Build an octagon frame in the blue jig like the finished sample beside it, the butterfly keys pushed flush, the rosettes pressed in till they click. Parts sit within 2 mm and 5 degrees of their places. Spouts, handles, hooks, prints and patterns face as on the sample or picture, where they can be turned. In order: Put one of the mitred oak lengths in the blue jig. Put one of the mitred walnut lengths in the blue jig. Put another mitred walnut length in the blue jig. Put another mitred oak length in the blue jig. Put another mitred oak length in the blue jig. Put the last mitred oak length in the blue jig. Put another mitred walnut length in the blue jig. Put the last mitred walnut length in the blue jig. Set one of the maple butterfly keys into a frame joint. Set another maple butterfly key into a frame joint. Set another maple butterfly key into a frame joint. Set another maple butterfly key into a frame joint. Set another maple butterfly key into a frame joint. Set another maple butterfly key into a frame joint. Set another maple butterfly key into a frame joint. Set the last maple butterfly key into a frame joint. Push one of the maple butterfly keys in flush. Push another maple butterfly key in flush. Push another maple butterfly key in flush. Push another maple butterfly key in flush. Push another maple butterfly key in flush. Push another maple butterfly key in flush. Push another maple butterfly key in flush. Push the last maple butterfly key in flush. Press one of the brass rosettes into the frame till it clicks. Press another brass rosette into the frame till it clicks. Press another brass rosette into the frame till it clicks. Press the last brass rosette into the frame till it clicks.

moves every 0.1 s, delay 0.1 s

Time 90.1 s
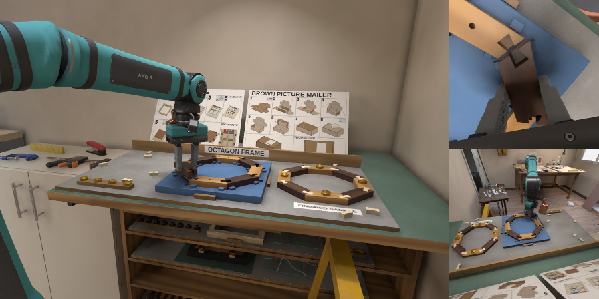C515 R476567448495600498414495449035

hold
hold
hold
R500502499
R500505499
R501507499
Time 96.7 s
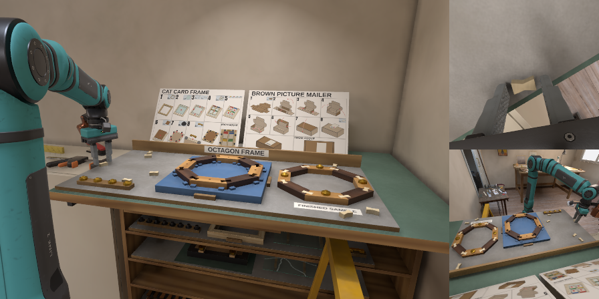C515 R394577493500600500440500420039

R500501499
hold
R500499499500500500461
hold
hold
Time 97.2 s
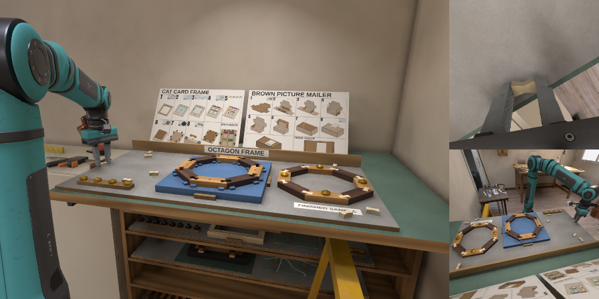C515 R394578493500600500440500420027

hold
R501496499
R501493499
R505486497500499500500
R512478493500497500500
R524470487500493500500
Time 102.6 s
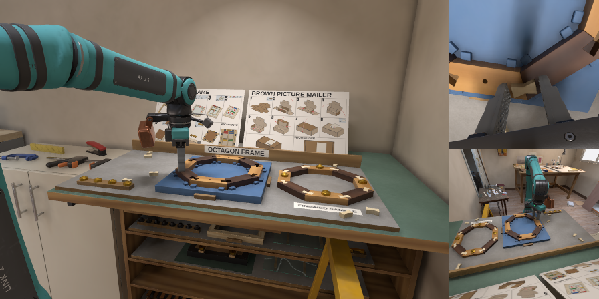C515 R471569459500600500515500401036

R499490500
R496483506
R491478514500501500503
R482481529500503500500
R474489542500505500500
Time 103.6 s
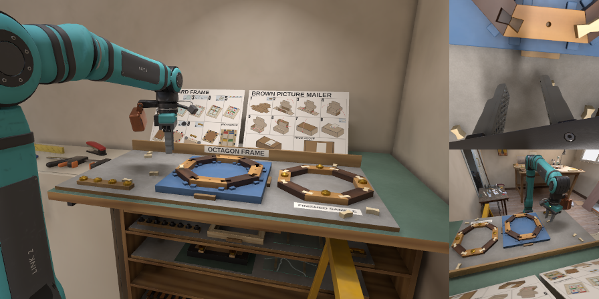C515 R456562483500600499506499400039

R466499558501506501500
R466499558501506501500
R466500558501506501500
R465501557501506500500
R466504556500505500500
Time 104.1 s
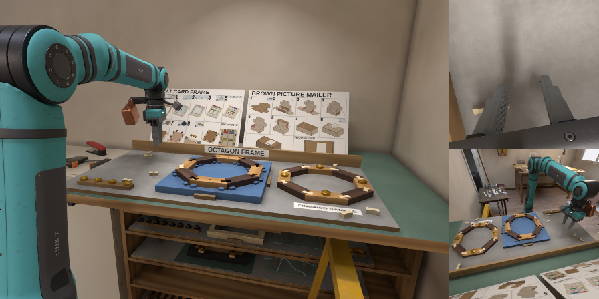C515 R440562508500600500497500400039

R470509551500505500500
R475512542500504500500
R484511527501503501500
R491506514
R498502504
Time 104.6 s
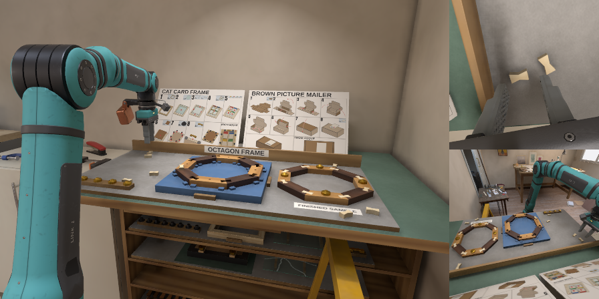C515 R427566530500600499489499401039

hold
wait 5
R501498498
hold
hold
R501505498
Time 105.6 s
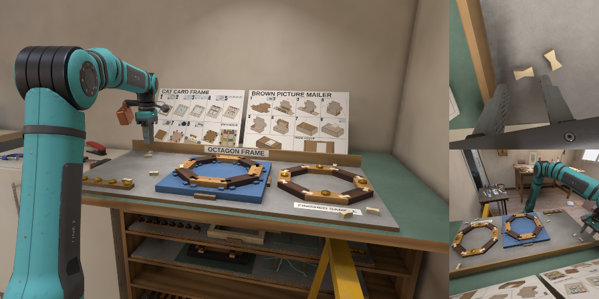C515 R427567531499600500489500401039

R501512499500499499500
R501518499
R500519499
R500517498501499500500
R500515498
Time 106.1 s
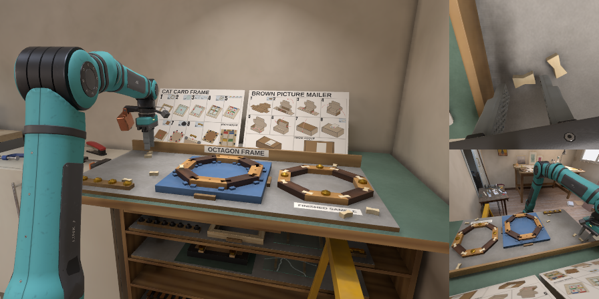C515 R427573531500600500490500401039

R500511499
R501507499
R501504499
hold
hold
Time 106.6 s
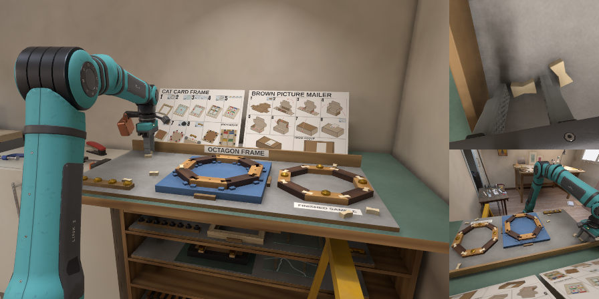C515 R427578531500600500491500400039

R500498499
R500498499500500500461
hold
hold
hold
R500497498
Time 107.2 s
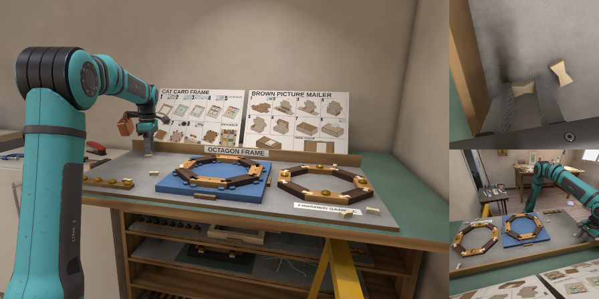C515 R427578531500600500491500400027

R501494498
R504487495500501500500
R510478490500503500500
R518470481500506500500
R527466471500509500500
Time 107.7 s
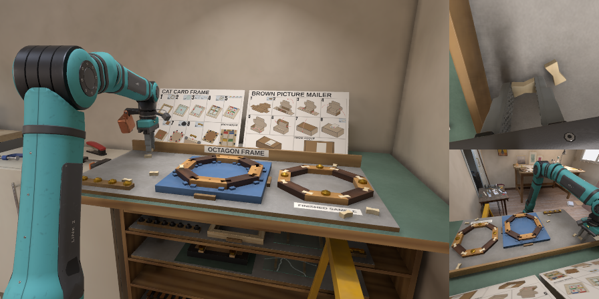C515 R429573529500600500489500401027

R534468463500511500500
R537473460500512500500
R539481459500512500500
R539489459500512500500
R539496459499512500500
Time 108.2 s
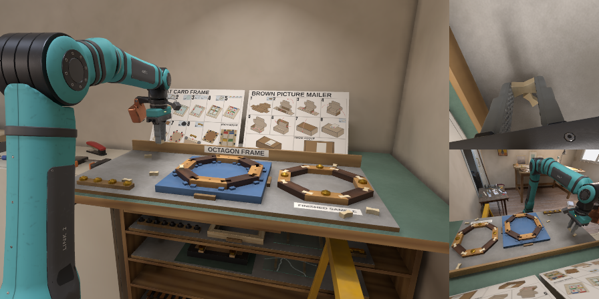C515 R444562514500600500472500404027

R538498459500513500500
R538499459500513500500
R539499459500513499500
R539500459500512499500
R538503460499512499500
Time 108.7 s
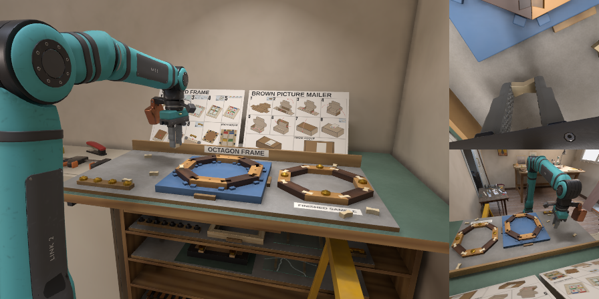C515 R462562496500600500454500411027

R535506462500511500500
R530510467500510500500
R522511475500507500500
R513508486
R506504494
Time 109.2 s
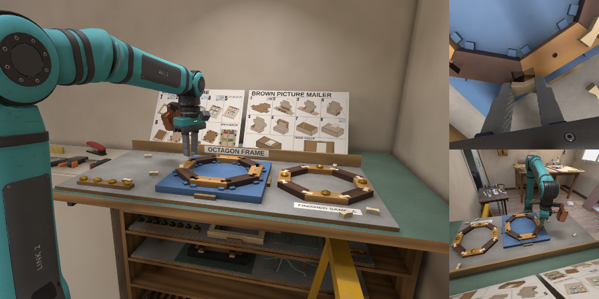C515 R476566482499600500441500419027

hold
hold
R499499499500501500500
hold
hold
hold
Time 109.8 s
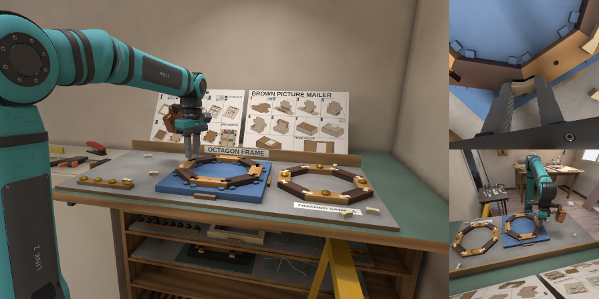C515 R477566481500600500440500420027

hold
hold
R499499499
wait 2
R499500500
R500502499
R500504499
R500504499
R499504499
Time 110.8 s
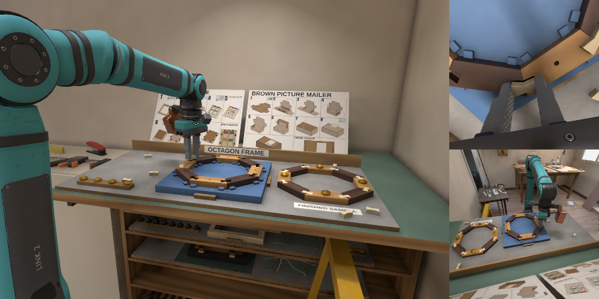C515 R476568481500600500440500420027

R499504499500499499500
R500505499
R500506499
R500506499
hold
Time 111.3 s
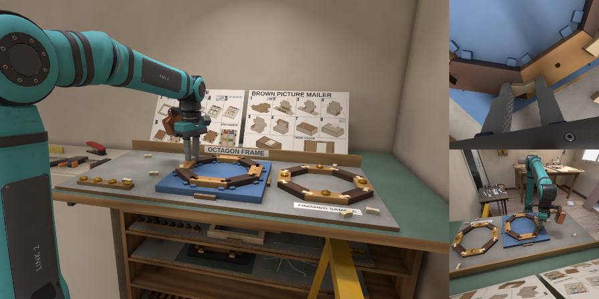C515 R476569481501600500441500419027

hold
R500502499
R500500499500500500510
R500500499500500500509
hold
hold
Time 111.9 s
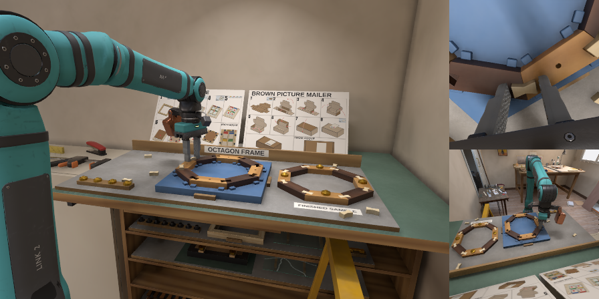C515 R476569481500600500441500419036

R499498499
R499495499
R499491500500501500500
R495485503500503500500
R489481508500506500503
R477484518500511500500
R466489527500515500500
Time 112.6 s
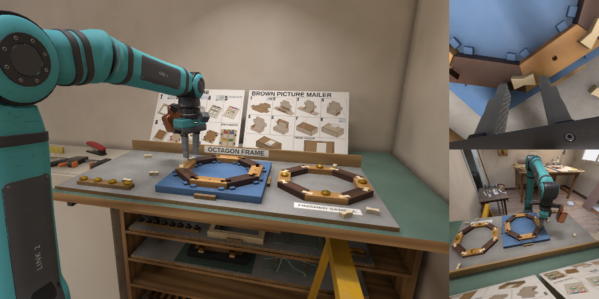C515 R475565482500600500438500421039

R457496534500519501500
R454498537500521500500
R452499538501522500500
R452499538501523500500
R452500537501523501500
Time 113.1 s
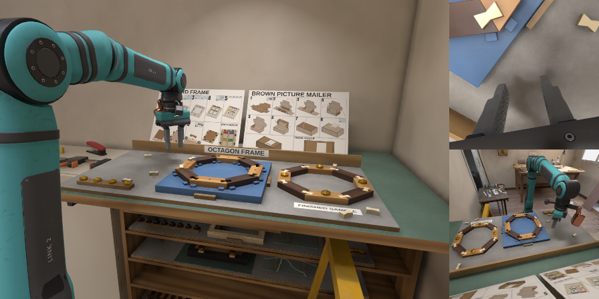C515 R457563497501600499419500442039

R453502537501522501500
R453508537500522501500
R455513536500521500500
R462518530500518500500
R472519522501513500500
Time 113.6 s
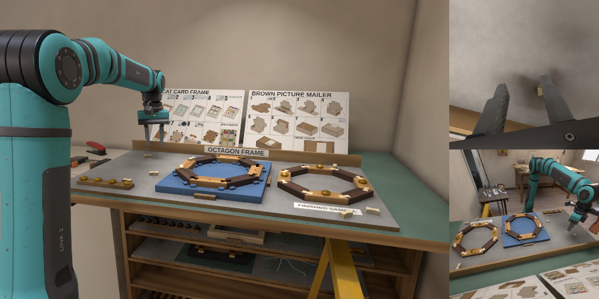C515 R436565513500600499404500473039

R484515511501508501500
R493509505
hold
hold
hold
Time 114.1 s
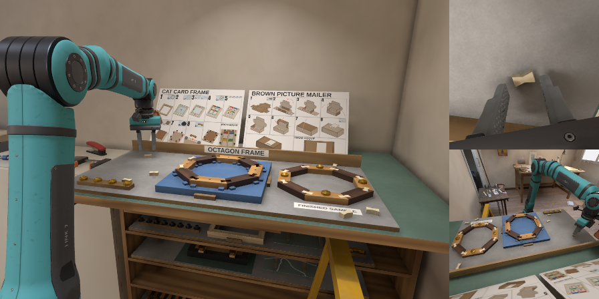C515 R428572520500600500401500485039

hold
hold
R501499498
hold
R501498498
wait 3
R501499499500499500500
R501500499500497500500
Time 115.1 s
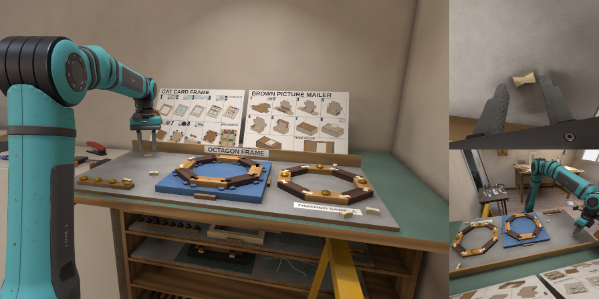C515 R428572519500600500401500485039

R500503499500496500500
R500507499500496500500
R500511499500497500500
R501512499
R501511499
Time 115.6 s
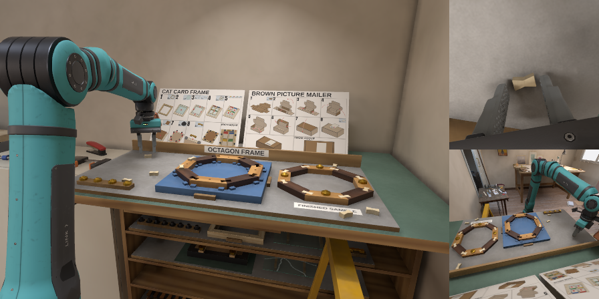C515 R428575519500600500402500480039

R500508499
hold
R500501499
hold
R501499499501500500461
